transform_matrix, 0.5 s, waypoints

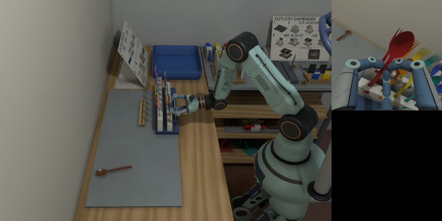R 503 -251 1008, 99 10 -11, 10 -99 1, 8, tips 0 -15 132, 8 5 131, -9 6 131. Base. Camera 523 910 1973, -1 -76 -65, -100 -1 2
matrix: 0.110 0.102 0.989 0.503 0.023 -0.995 0.100 -0.251 0.994 0.012 -0.112 1.008; gripper: 0.008; thumb: 0.000 -0.015 0.132; index: 0.008 0.005 0.131; middle: -0.009 0.006 0.131
base: 0.000 0.000 0.000

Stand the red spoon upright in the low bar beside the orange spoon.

matrix: 0.110 0.102 0.989 0.504 0.023 -0.995 0.101 -0.251 0.994 0.011 -0.112 1.002; gripper: 0.000; thumb: 0.000 -0.009 0.129; index: 0.007 0.001 0.130; middle: -0.008 0.002 0.130
